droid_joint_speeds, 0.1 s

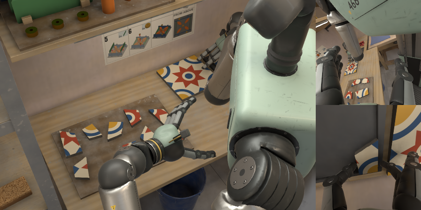R joints 14 9 99 94 -9 -96 -127, 145 -706 36, 23 -13 -97, 80 58 11, 58, tips 0 -39 144, 23 93 137, 0 36 146, -23 93 137. L joints 35 38 -40 136 -71 32 107, 203 -27 371, -63 -74 -25, -53 64 -56, 126, tips 0 76 145, 23 -74 147, 0 -74 147, -23 -74 147. Torso joints 917. Camera 207 641 1190, 10 -66 -74, -99 -16 0

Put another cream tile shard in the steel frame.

[-0.02, -0.12, -0.16, 0.31, 0.01, -0.10, 0.12, 0.52, 0.000, 0.000, 0.000, 0.000, 0.020, -0.018, 0.000, 0.000, 0.000, 0.000, 0.008, -0.011, 0.00, 0.00, 0.00, 0.00, 0.00, 0.00, 0.00, 0.00, 0.000, 0.000, 0.000, 0.000, 0.000, 0.000, 0.000, 0.000, 0.000, 0.000, 0.000, 0.000, 0.000]
